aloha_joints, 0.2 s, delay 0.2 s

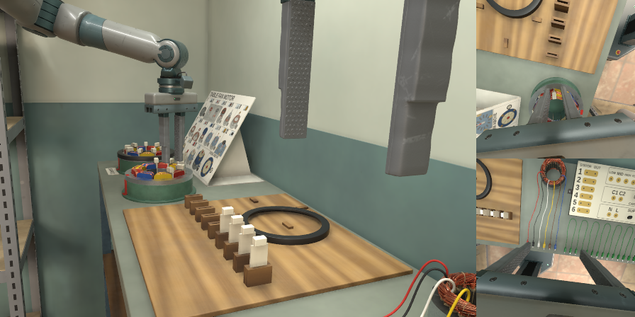R joints 81 51 -78 130 -92 97 -102, 466 -233 286, 0 0 -100, 0 -100 0, 128. L joints 55 74 -74 105 76 -75 -37, 494 499 116, 0 0 -100, -93 -35 0, 28. Torso joints 832. Base. Camera 286 -477 331, 36 91 -21, 93 -37 3
[0.960, 1.285, -1.290, 1.833, 1.325, -1.315, -0.653, 0.22, 1.405, 0.898, -1.366, 2.265, -1.604, 1.690, -1.786, 1.00, 0.832, 0.000, 0.000, 0.000]

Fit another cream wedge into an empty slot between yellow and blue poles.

[0.972, 1.086, -1.255, 1.979, 1.236, -1.474, 0.124, 0.23, 1.405, 0.898, -1.366, 2.265, -1.604, 1.690, -1.786, 1.00, 0.832, 0.000, 0.000, 0.000]
